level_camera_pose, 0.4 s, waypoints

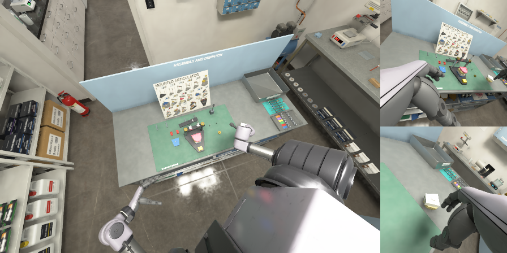R 366 839 320, 1 100 -1, 82 -1 57, 69, tips 15 6 125, 24 90 125, 5 90 125, -11 40 65, -27 38 59. L -165 718 -37, 82 55 16, 32 -21 -92, 96, tips 15 12 123, 26 -105 124, 5 -106 125, -16 -106 122, -40 -102 103. Base. Head -48 66. Camera 962, 0 91 41, 100 0 0
R591710330501600499582499557069t500500500i500500500m500500500r500500500l500500500 L459679241582555516532479408096t500500500i500500500m500500500r500500500l500500500 B500500500 E500500

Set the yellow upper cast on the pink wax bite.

R605717349500600500544500590073t500496500m500501500r500500501l500500501 L459679241582555517533478408096
